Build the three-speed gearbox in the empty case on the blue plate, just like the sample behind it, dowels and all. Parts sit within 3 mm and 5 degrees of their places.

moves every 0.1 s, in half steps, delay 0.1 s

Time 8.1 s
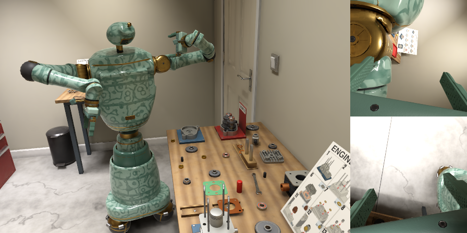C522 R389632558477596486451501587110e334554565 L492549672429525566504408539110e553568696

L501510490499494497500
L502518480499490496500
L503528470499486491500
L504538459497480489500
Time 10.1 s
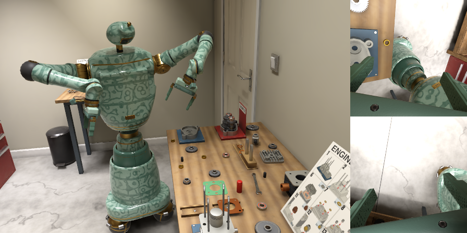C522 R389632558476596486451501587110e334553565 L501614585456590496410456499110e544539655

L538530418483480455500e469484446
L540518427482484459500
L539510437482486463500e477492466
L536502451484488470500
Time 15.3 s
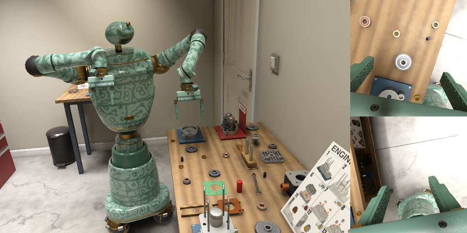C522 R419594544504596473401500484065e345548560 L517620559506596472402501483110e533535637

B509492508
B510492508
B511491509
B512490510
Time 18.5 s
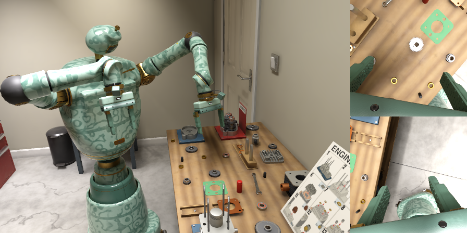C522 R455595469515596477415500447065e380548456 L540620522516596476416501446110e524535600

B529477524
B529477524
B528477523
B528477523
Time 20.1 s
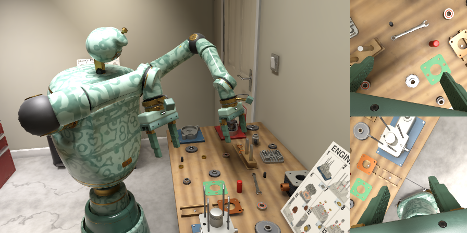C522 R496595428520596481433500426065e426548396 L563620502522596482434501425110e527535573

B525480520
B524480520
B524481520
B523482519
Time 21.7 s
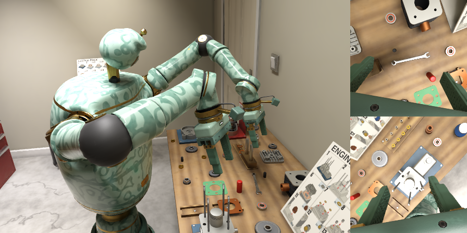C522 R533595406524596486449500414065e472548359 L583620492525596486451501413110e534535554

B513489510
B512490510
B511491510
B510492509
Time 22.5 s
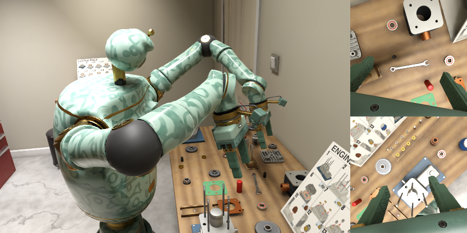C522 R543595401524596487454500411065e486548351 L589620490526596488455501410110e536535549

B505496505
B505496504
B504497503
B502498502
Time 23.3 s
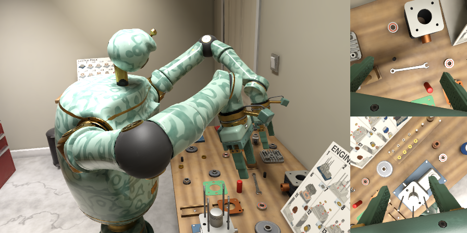C522 R546595400525596488455500411065e490548349 L590620490526596488457501410110e537535547

R493508477500492500500
R483516453500482500500
R476524430500472500500
R471532418500466500500
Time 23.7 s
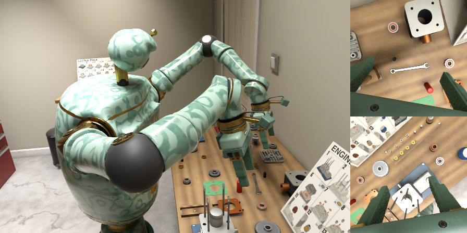C522 R544597394526596490463500407065e487551345 L591620490526596488457500410110e537535547

R471540413500464500500
R471548413500464500500
R471558418497464501500
R475570425497466501500
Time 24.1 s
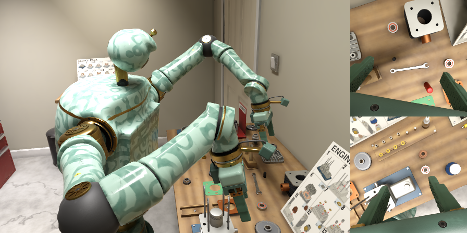C522 R538606375528596497489501401065e470565333 L590620490526596488457500410110e537535547

R479586441500468500500
R484596457500472500500
R490604472500472500500
R495606484498474499500
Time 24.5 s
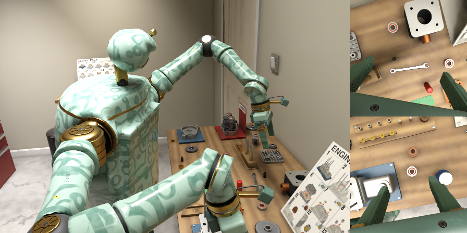C522 R534625364527596503512500401065e457576328 L590620490526596488457501410110e537535547

R496608492498476499500e491530501
R496606499500476500500e499526502
R497588501500480500500
R499568502500484500500
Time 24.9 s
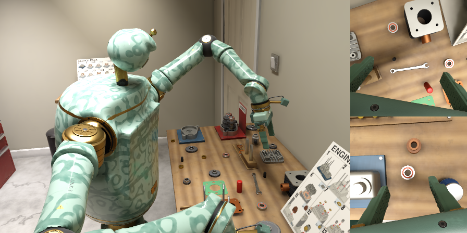C522 R533648362526596508530500404065e454582328 L590620490526596488457501410110e537535547

R501534503501492498500
R499512502
hold
hold
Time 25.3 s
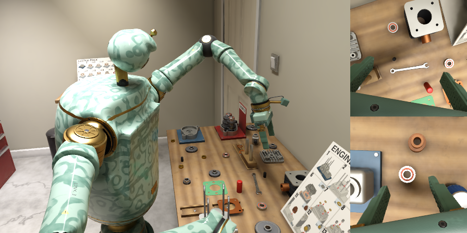C522 R533655362526596510534500406065e455586329 L590620490526596488457501410110e537535547

hold
hold
hold
R499496502
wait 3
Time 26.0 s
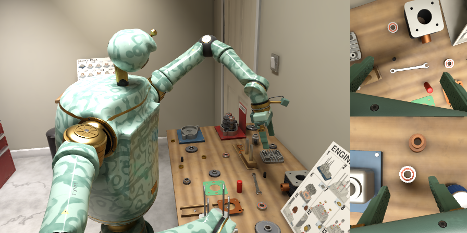C522 R533654363526596509534500406065e455586329 L591620490526596488457501410110e537535547

R515514507500500500484
R527530513
R526542512
R517544507
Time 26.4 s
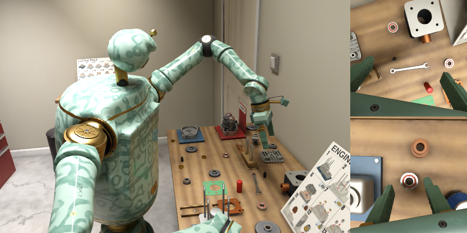C522 R537659364526596510534500406049e458587330 L591620490526596488457501410110e537535547

R507538504500500500500
R501528503
R497516501
hold
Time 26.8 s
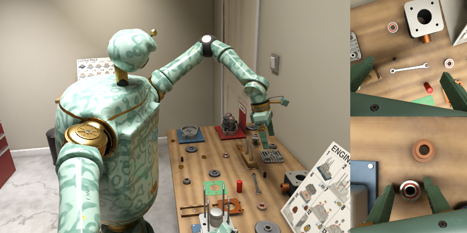C522 R539666365526596510534500406049e462591331 L591620490526596488457501410110e537535547

R500500500
R500498500500500500460
R500498500500500500460
R500498500500500500460
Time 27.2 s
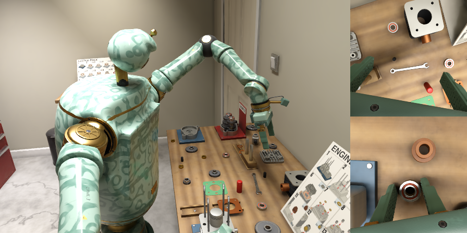C522 R539667365526596510534500406034e462592331 L591620490526596488457501410110e537535547

hold
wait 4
R497472501500498500500
R499444502
R499418502500494500500
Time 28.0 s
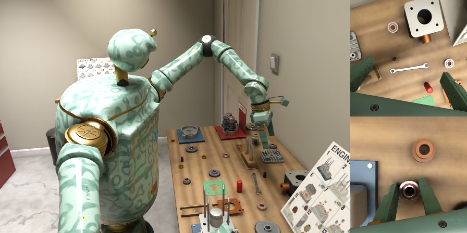C522 R539665365526596510535500406034e462591331 L591620490526596488457501410110e537535547

R503402505500492500500
R510396516500490500500
R521400527499488502500
R536412545499486502500e553470512
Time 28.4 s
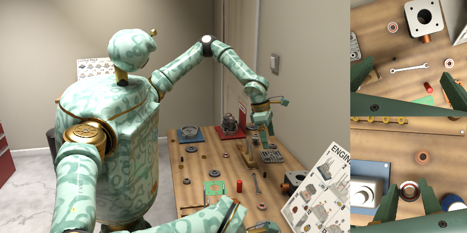C522 R540646366526596511540500408034e461584330 L590620490526596488457501410110e537535547

R549428559500486500500e567470519
R556442570500484500500
R560452575500484500500
R564456577501484498500
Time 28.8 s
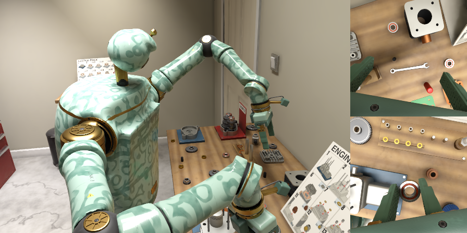C522 R549630378523596513549500413034e474578334 L590620490526596488457501410110e537535547

R560462575501484498500
R549470564501486498500
R538478547501490498500
R519488525
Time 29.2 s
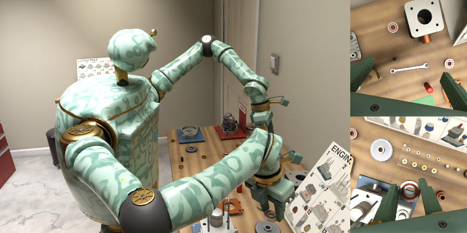C522 R562622393522596516559500419034e491576343 L591620490526596488457501410110e537535547

R505496510500498500500
hold
R498498499
hold
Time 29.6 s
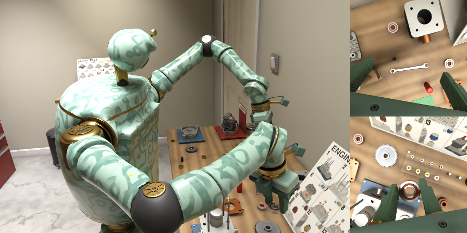C522 R564621397522596517561500421034e494575346 L591620490526596488457501410110e537535547

B499503503
B498509509
B496516516
B494522522
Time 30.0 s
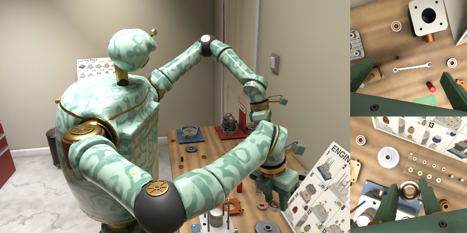C522 R566621400522596517562500422034e495575348 L590620494526596489458501409110e536535550

B491528528
B490533534
B488539540
B487543544
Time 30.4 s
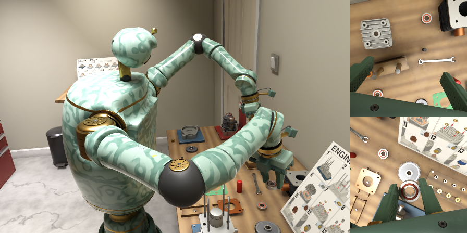C522 R571621425520596519569500427034e504575365 L587620521527596491467501406110e529535569

B485547548
B484550551
B483552554
B483554556
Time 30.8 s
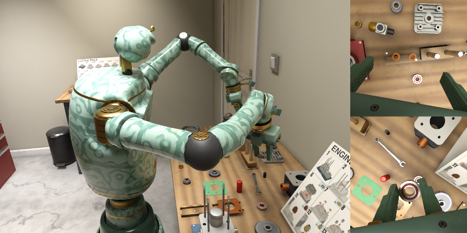C522 R574621466517596522579500438034e517575395 L576620562528596495481501402110e513535601

B483555556
B483555556
B483554556
B483553555
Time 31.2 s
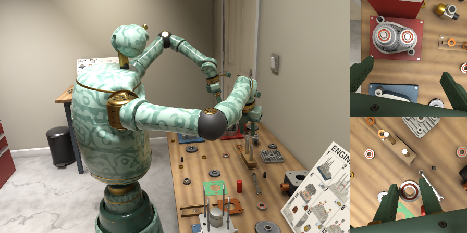C522 R571621513513596524588500452034e526575433 L557620609528596500497500400110e488535635

B484551551
B485549549
B486545546
B487540542
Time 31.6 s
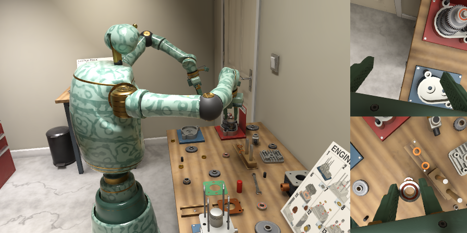C522 R561621554509596526594500466034e529575469 L533620647528596504512500401110e460535664

B489535536
B491529530
B493524524
B495518518
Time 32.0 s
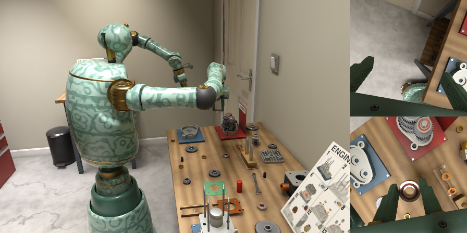C522 R551621581507596526597500476034e527575495 L513620670528596507522500403110e437535681

B497512512
hold
hold
hold
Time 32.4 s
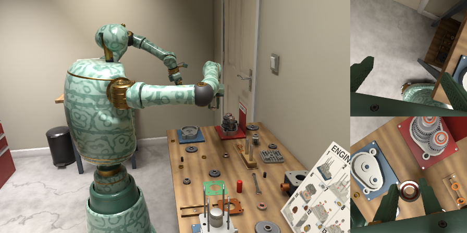C522 R547621589506596527598500479034e526575504 L507620677527596507525500403110e429535686

hold
hold
R476516509500494500500
R450534518500488500500
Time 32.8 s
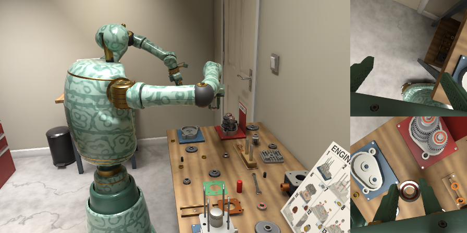C522 R547621589506596527598500479034e526575504 L507620676527596508525501403110e429535686

R428550528500482500500
R421558532500480500500
R414566534500480500500
R416568533500480500500
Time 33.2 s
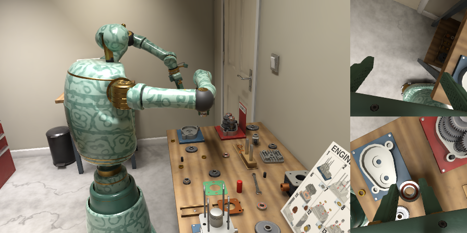C522 R532633594502596527600500492034e526581507 L508620676527596508525501403110e429535686

R424572529500480500500
R433578525500480500500
R457572516500484500500
R481560507500490500500
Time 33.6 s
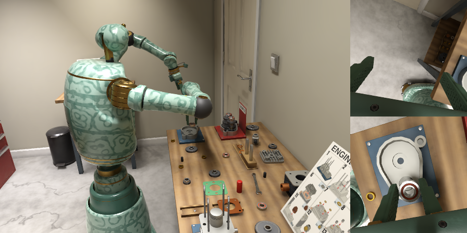C522 R517648600499596527600500506034e526591513 L508620676527596508525501403110e429535686

R494536500
hold
hold
hold
hold
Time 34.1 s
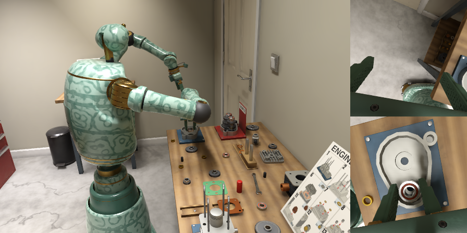C522 R516655601498596527600500509034e524596514 L508620676527596508525501403110e429535686

hold
R501498498
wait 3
R499506497502500501500
R497512495
R497514495
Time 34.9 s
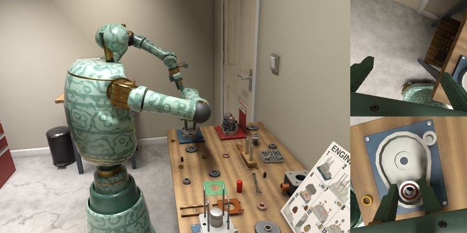C522 R516655600498596527600500509034e524597514 L508620676527596508525501403110e429535686

R499512497
R500514500
R500514500
R498514499
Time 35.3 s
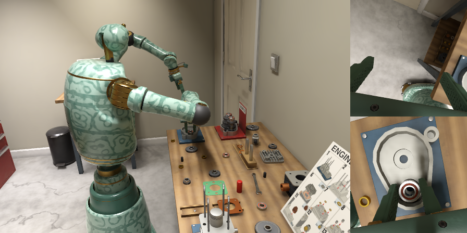C522 R516658600498596527600500509034e524599513 L508620676527596508525501403110e429535686

R498512499
R500512500
R500512500
R500512500
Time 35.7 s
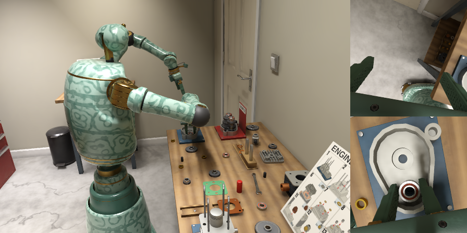C522 R516661600498596528600500509034e523600513 L508620676527596508525501403110e429535686

hold
hold
hold
R500506500500500500510
R500506500500500500504
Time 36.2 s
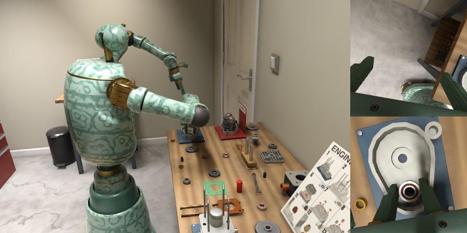C522 R516662600497596527600500509034e523601513 L507620676527596508525501403110e429535686

R500492500
R500464500
R500428500501502498505
R499406496501508498500
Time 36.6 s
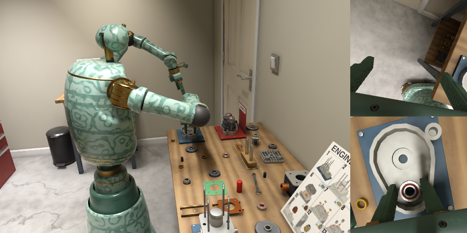C522 R516659600497596527600501509038e523599513 L508620677527596508525501403110e429535686

R506402487500514500500
R518408476500520500500
R535422456500524500500
R547440435500526500500
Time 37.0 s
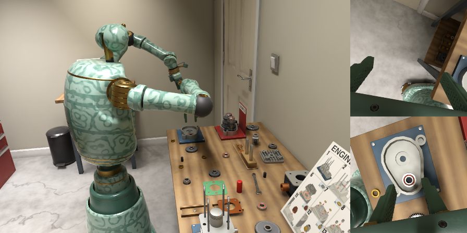C522 R518640597500596528600500500042e526587510 L508620676527596508525501403110e429535686

R559458420499530502500
R563472413499532502500
R565482411500532500500
R565488411500532500500e473484425
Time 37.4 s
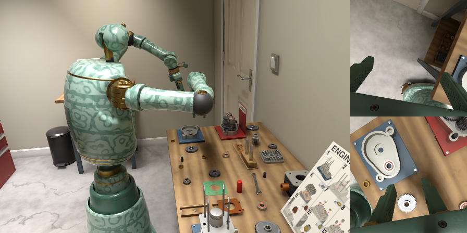C522 R529630582506596527598500478042e524580495 L508620676527596508525501403110e429535686

R565494411500532500500
R566496410498532499500
R566498410498532499500
R565498411500534500500
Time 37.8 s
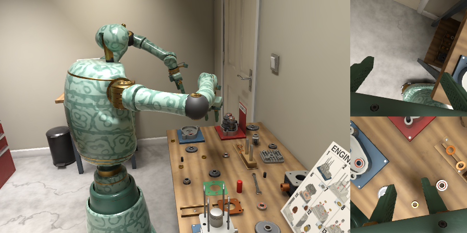C522 R544628563512596525590500456042e518578480 L508620676527596508525501403110e429535686

R566502410500534500500
R564504409498532499500
R566504410498532499500
R565506411500532500500
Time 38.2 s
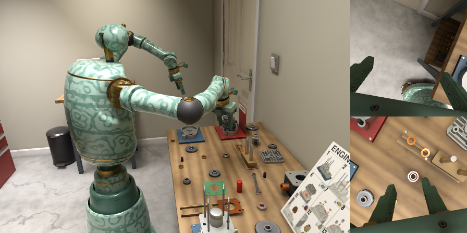C522 R558629544517596522576501435042e512578470 L508620676527596508525501403110e429535686

R564508409500534500500
R564512409499532497500e488498486
R563514411499532497500e492498491
R563518413500532500500e497500497
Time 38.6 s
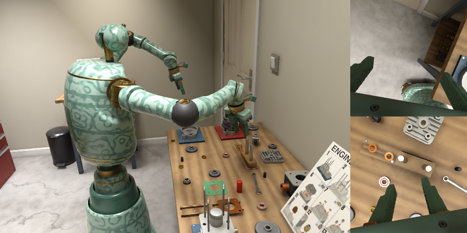C522 R572631525522596517559501419042e508578466 L508620676527596508525501403110e429535686

R560528414500532500500
R560538416499532497500
R551554432499528497500
R536572451500524500500
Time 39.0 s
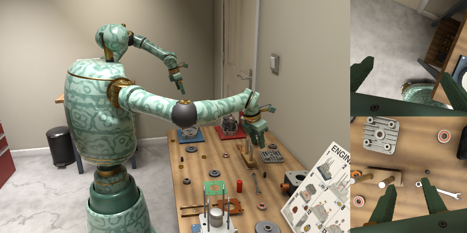C522 R586637506525596511538501408042e508579466 L508620676527596508525501403110e429535686

R521578473500520500500
R510572488499514497500
R503552499499508497500
hold
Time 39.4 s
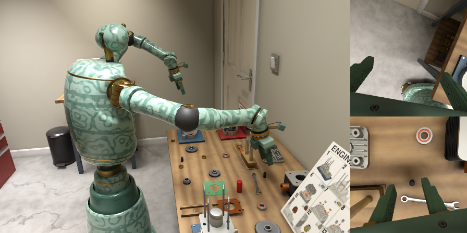C522 R591652499527596507524500403042e511584469 L508620676527596508525501403110e429535686

hold
R497498501500500500500
hold
R500510500500500500484
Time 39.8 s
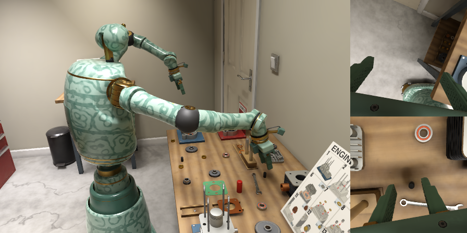C522 R591655499527596506522500403042e511586470 L508620676527596508525501403110e429535686

R498528499
R498536499
R499534497
R500528500
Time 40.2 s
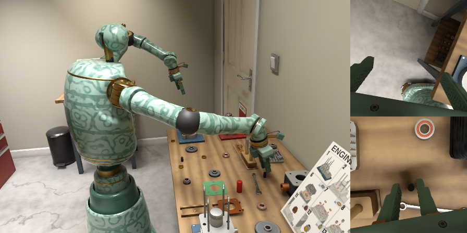C522 R591660499527596506523500403026e511587471 L508620676527596508525501403110e429535686

R500524500
R500516500
R498506499
hold
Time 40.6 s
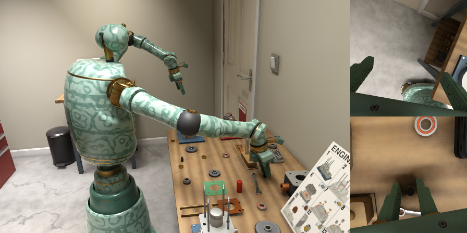C522 R591665499527596506523500403026e512590472 L508620676527596508525501403110e429535686

hold
R500500500500500500474
hold
hold
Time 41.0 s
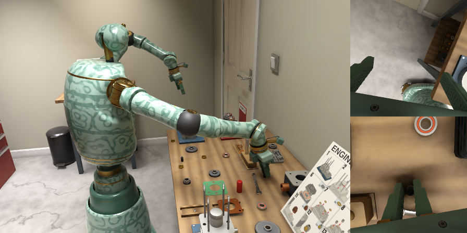C522 R591665499527596506523500403011e512590472 L508620676527596508525501403110e429535686

R498498499
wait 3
R500470500500502500500e500482494
R500438500e498468487
R498410499500504500500
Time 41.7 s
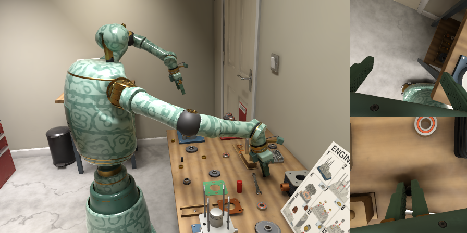C522 R591663499527596506522500402010e512589472 L508620676527596508525501403110e429535686

R495396503500508500500
R492390512500508500500
R488392524499510502500
R477410547499510502500
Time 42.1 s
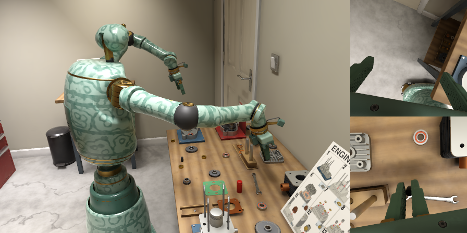C522 R590643500528596505518500402010e510581468 L508620676527596508525501403110e429535686

R466430567500512500500
R457456585500512500500
R451476596502514501500
R450494600502514501500e521488527
